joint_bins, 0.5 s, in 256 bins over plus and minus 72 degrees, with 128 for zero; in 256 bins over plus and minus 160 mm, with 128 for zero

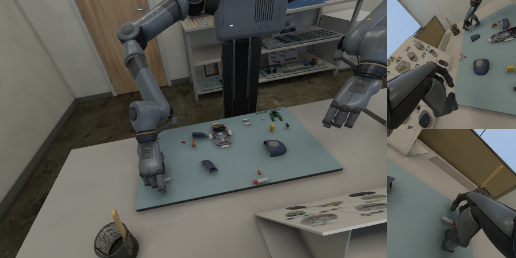R joints 39 68 -67 87 44 -28 47, 645 -358 772, 4 2 -100, 100 8 4, 30, tips 17 14 109, 27 79 110, 6 44 75, -13 40 67. L joints 65 76 -84 117 67 -32 20, 559 159 876, 0 0 -100, -70 71 0, 4, tips 18 -32 108, 25 -61 109, 6 -43 74, -13 -40 67. Torso joints 639. Base. Camera 992 -180 1259, -77 -11 -63, -3 99 -14

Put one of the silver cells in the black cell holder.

126 127 129 127 124 129 130 28 128 139 127 127 117 127 128 128 128 128 128 128 128 128 128 128 128 128 128 11 128 128 128 128 128 128 128 128 128 128 128 128 128 128 128 128
